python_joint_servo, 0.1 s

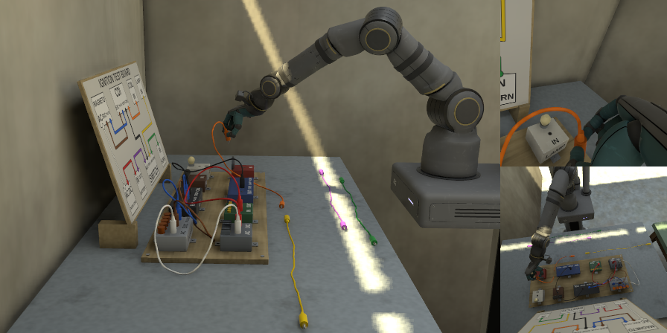R joints -12 41 -40 92 18 10 47, 615 -207 143, 41 9 -91, 41 -91 10, 3, tips 15 27 91, 16 48 92, 5 37 53. Torso joints 521. Base. Camera 536 1353 470, 1 -97 -26, -100 -1 1
arm.servo_j([-0.215, 0.723, -0.691, 1.610, 0.309, 0.167, 0.824])
arm.gripper.move(0.003)
arm.move_thumb(0.015, 0.027, 0.091)
arm.move_index(0.016, 0.048, 0.092)
arm.move_middle(0.005, 0.037, 0.053)
torso.move(0.521)
base.move(0.000, 0.000, 0.000)

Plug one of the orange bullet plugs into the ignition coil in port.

arm.servo_j([-0.426, 0.867, -0.840, 1.617, 0.465, 0.111, 1.106])
arm.gripper.move(0.000)
arm.move_thumb(0.017, 0.042, 0.082)
arm.move_index(0.019, 0.033, 0.083)
